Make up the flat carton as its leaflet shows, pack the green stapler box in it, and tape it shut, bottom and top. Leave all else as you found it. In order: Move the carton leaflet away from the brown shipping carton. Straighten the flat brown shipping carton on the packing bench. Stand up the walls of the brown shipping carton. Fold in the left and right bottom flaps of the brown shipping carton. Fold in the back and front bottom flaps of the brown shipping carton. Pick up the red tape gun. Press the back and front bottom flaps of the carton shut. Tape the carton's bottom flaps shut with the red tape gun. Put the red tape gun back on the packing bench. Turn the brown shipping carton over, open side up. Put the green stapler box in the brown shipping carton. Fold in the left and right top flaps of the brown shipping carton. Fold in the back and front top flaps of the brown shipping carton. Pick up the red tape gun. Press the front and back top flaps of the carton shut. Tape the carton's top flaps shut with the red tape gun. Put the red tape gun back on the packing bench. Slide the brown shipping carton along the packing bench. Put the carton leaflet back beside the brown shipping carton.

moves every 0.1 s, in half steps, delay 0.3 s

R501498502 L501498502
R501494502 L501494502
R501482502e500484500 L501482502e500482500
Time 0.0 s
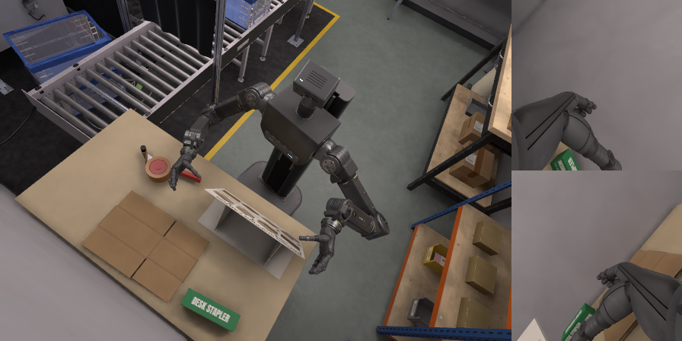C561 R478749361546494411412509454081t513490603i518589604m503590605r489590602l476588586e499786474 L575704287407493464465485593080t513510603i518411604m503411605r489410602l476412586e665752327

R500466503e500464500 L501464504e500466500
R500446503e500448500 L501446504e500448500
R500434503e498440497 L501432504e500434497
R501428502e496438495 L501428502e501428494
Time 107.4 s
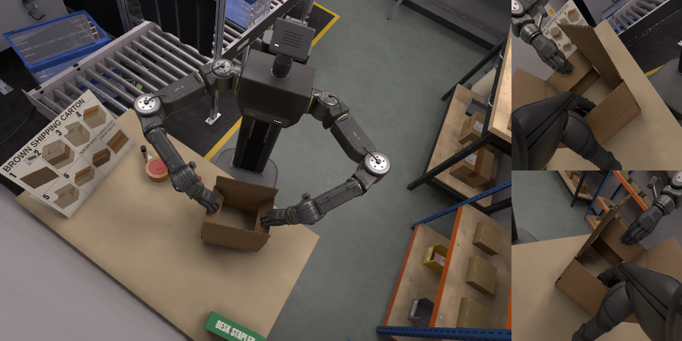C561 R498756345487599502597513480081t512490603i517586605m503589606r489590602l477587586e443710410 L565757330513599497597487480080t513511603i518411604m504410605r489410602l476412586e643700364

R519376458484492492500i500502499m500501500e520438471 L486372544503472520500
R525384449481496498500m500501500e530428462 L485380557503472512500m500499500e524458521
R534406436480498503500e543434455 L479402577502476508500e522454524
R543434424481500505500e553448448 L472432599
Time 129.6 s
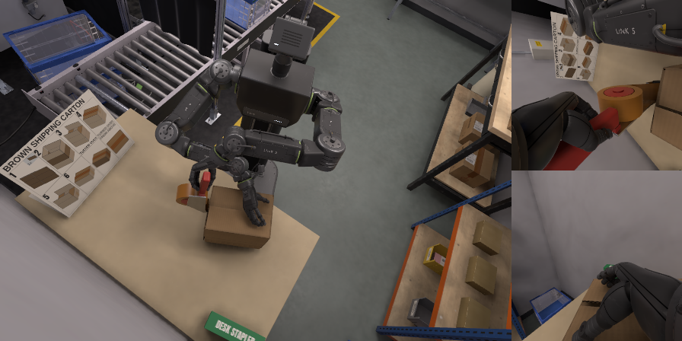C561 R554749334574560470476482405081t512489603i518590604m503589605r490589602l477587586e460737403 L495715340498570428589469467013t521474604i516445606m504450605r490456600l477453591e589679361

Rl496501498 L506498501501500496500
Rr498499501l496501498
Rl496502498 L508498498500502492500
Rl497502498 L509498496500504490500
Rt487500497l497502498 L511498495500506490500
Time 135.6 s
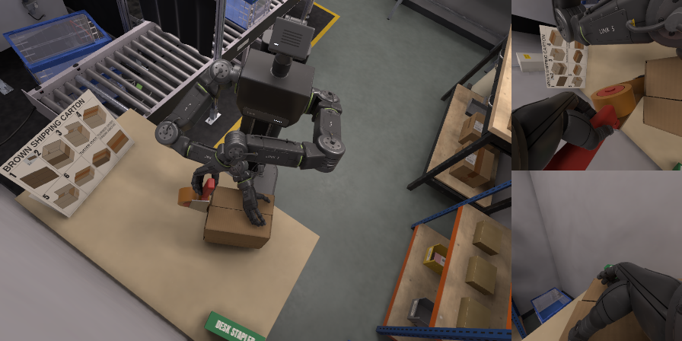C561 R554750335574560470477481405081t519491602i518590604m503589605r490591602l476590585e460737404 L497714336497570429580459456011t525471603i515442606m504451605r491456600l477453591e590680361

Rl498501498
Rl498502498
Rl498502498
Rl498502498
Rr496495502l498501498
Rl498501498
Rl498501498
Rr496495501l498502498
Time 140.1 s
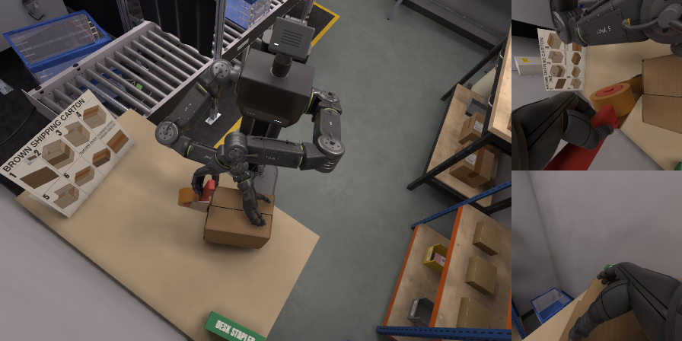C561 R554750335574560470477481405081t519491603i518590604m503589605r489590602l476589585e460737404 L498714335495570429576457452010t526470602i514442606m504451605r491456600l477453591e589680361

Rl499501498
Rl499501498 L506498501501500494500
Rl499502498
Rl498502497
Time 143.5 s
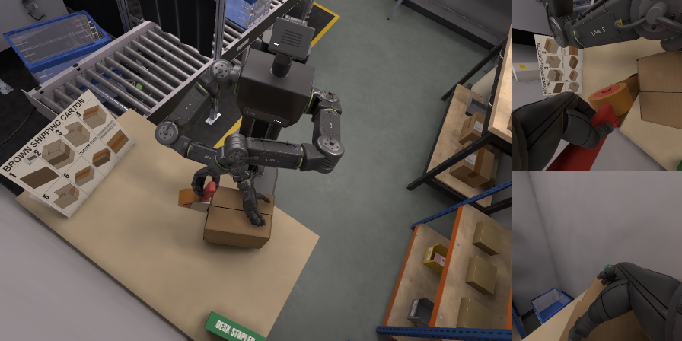C561 R554750335574560470476481405081t519491603i518590604m503589605r489590602l476589585e460737404 L498714334494570429574455449009t527469602i514442606m504452605r491456600l477453591e589681361

Rr497495502l499502498
Rl499502498
Rl499502498
Rl499502498
Rl499502498
Rl499502498
Rr497495501l499502498
Rl499501498
Rl499501498
Rl499502498
Rl499502497
Rl499502497
Rl499502497
Rl498502497
Rr496495501l498502497
Rl498502498
Rl499502498
Rl499501498
Rl499501498
Rl499501498
Rl499502497
Rr497495501l499502497
Rl499502497
Rl499502498
Rl499502498
Rl498502498
Rl498502498
Rl498502498
Rl499502498
Rl499502498
Rl499501498
Rl499501498
Rl499502498
Rr497495502l499502497
Rl499502497
Rl498502498
Rl498502498
Rl498502498
Rl499502498
Rl499502498
Rl499501498
Rl499501498
Rl499502498
Rl499502497
Rl499502497
Rl499502498
Rl499502498
Rl498502498
Rr496495501l498502498
Rl498502498
Rl499502498
Rl499502498
Rl499501498
Rl499501498
Rl499501498
Rl499502497
Rl499502497
Rl499502497
Rl499502498
Rl499502498
Rl499502498
Rr497495501l499502498
Rl499502498
Rl499502498
Rl499502498
Rl498502498
Rl498502498
Rl498502498
Rl499502498
Rr497495502l499501498
Rl499501498
Rl499501498
Rl499502497
Rl499502497
Rl499502497
Rl499502498
Rl499502498
Rl498502498
Rl498502498
Rl498502498
Rr496496501l499502498
Rl499502498
Rl499502498
Rl499501498
Rl499501498
Rl499501498
Rl499502497
Rl499502497
Rl499502497
Rl499502498
Rl499502498
Rl499502498
Rl498502498
Rl498501498
Rl498501498
Rl499502498
Rl499502497 L505498503499500496500
Rl499502497 L503498505500496498500
Rl499502498 L502498510500492502500
Rl499501498 L500498516501484506500
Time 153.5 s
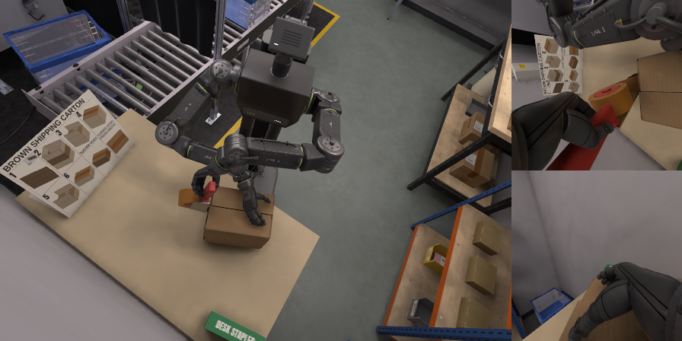C561 R554750335574560470477481405081t519491603i518590604m503589605r489590602l476589585e460737404 L498714334494570429574455449009t527469602i514442606m504452605r491456600l477453591e589681361

Rl499501498 L497498521501478512500
Rl499501498 L492498525502474516500e499488504
Rl499502498 L486500526502474516500t486467479i501532485m500510495e494484508
Rl499502497 L477502526501474514500i501534484m500510494e482486510
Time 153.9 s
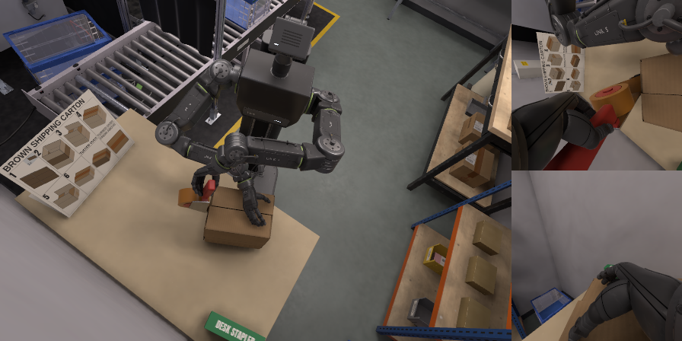C561 R554750335574560470476481405081t519491603i518590604m503589605r489590602l476589585e460737404 L497714336495570428578458454010t527469602i514442606m504451605r491456600l477453591e590680361

Rl499502497 L468506522499476513500
Rl499502497 L457508518498478509500
Rl499502498 L450510514498480507500t489465478i499533484m501513493r499500501
Rr497495500l499501498 L446512513496482507500
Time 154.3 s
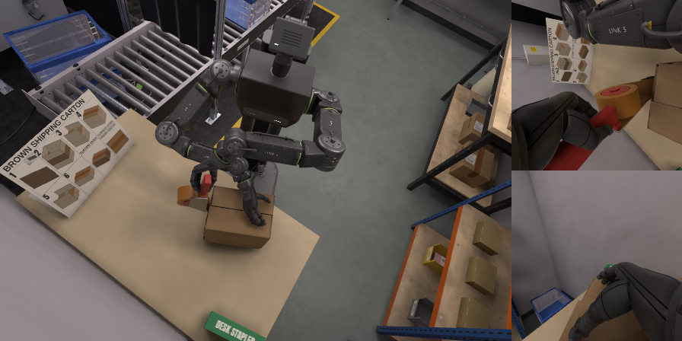C561 R554750335574560470476481405081t519491603i518590604m503589605r489590602l476589585e460737404 L495715339499570428587466465012t523471603i516442606m503450605r491456600l477453591e588678362

Rl499501498 L445514509496486509500i499531485r500502499
Rl499502498 L446512505496488511500t493462477i498529486r501505498
Rr497496501l498502497 L449510502498492509500t494461477i498527487m501513494
Rr497496502l498502497 L456506496498494507500r501507497l498500501
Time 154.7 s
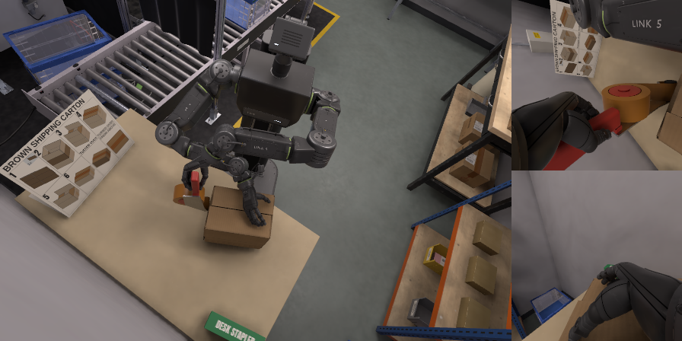C561 R554750335574560470477481405081t519491603i518590604m503589605r489590602l476589585e460737403 L487717341503569428592470476014t517474604i518445606m503449605r489453602l477453591e579679365

Rl499502498 L463502492
Rl499501498 L473498492i498524488r501509496l499502500
Rl499501498 L484498494t498460477m500513493l500501500
Rl499502498
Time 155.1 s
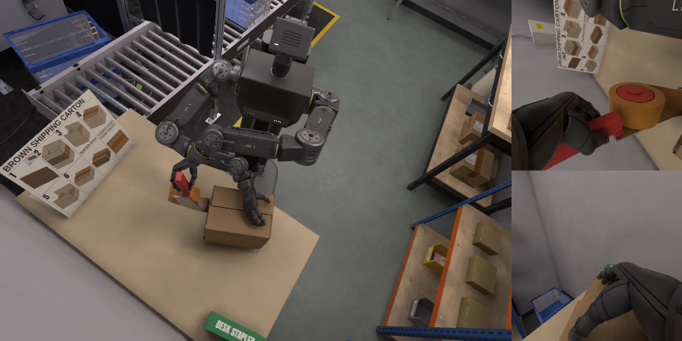C561 R554750335574560470477481405081t519491603i518590604m503589605r489590602l476590585e460737403 L479719341504568427594474481015t512476604i518447605m504448606r489450602l475451592e572681367

Rr497496502l499502497 Li497523489m501513494l501500500
Rl499502497
Rl498502497 Li497522490l501502499
Rl498502498 Lm499511495r502511495l501503499
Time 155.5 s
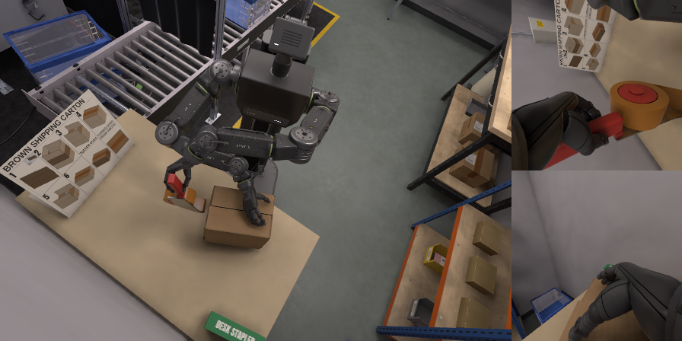C561 R554750335574560470476481405081t519491603i518590604m503589605r489590602l476589585e460737404 L476719340504568427595474481015t511477604i519448605m503449605r489450602l475451592e570682368

Rl498501498
Rr497496501l499501498 Ll502504499
Rl499501498 Lm501512494r501510495
Rl499502497
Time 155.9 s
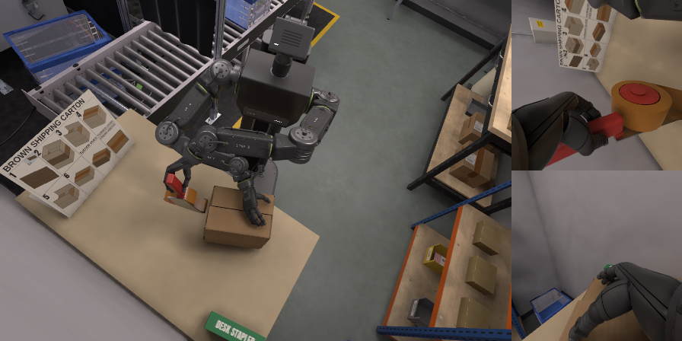C561 R554750335574560470476481405081t519492603i518590604m503589605r489590603l476590585e460737404 L475719340504568426595474481016t511477604i519448605m504448605r489450602l476450592e570682368

Rl499502497
Rl499502497
Rl499501498 Lt500459478m499511495
Rl499501498
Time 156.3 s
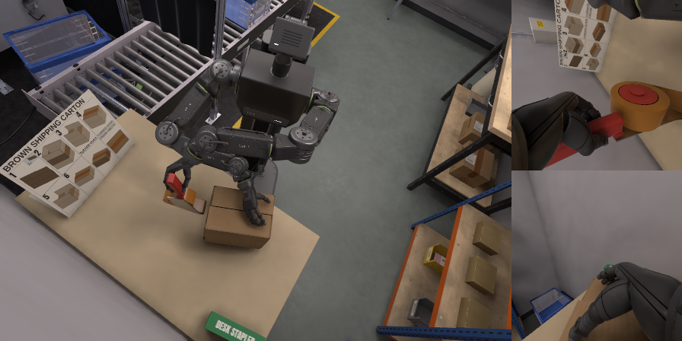C561 R554750335574560470476481405081t519491603i518590604m503589605r489590602l476590585e460737404 L475719340504568426595474481016t511477604i518448605m505449605r489450601l476451592e570682368

Rl499501498
Rl499502497
Rr497496500l499502497
Rl499502497
Rl499502498
Rr497496501l499502498 L502496501
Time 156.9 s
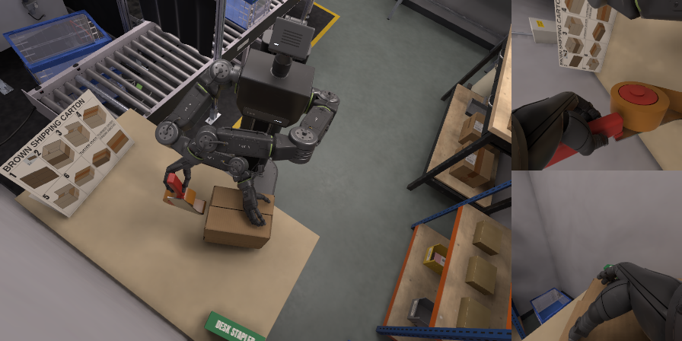C561 R554750335574560470476481405081t519491603i518590604m503589605r489590602l476589585e460737404 L475719340504568426595474481016t511477604i518448605m504449605r489450601l476451592e570682368

Rl499502498
Rr497496502l499502498
Rl499502498
Rl499502498 Lt501459478r502510495l502504499
Rl499502498
Rl498502498
Rl498502498
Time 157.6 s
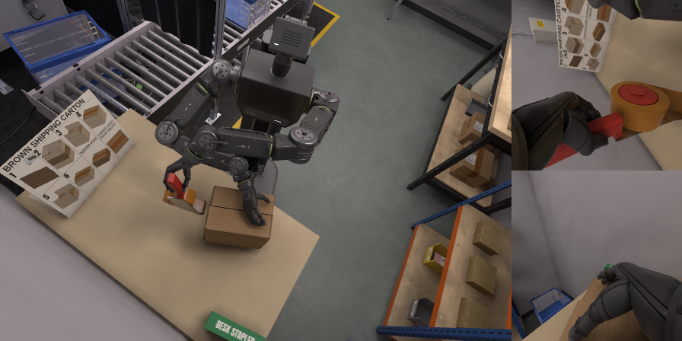C561 R554750335574560470476481405081t519492603i518590604m503589605r489590602l476590585e460737404 L475719340504568426595474481016t511477604i518448605m504449605r489450601l476451592e569682368

Rl498502498 L502498501
Rl499501498
Rl499501498
Rl499501498
Rl499502497
Rl499502497
Rl499502497
Rl499502498 Lt501459477i498522489l502502499
Rl499501498
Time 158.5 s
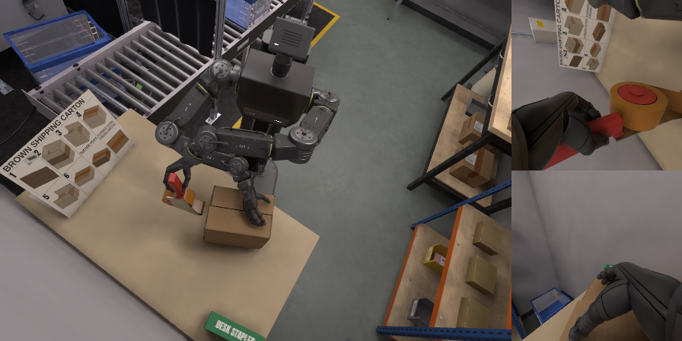C561 R554750335574560470476481405081t519491603i518590604m503589605r489590602l476590585e460737404 L475719340504568426595474481016t512477604i518448605m504449605r490451601l477452592e569682368

Rl499501498
Rl499501498
Rl499502497
Rl499502497
Rl499502497
Rl499502498
Rl498502498 Lt502459478m500510496r501510495l500502499
Rl498502498
Rl499502498
Rr498496501l499502498
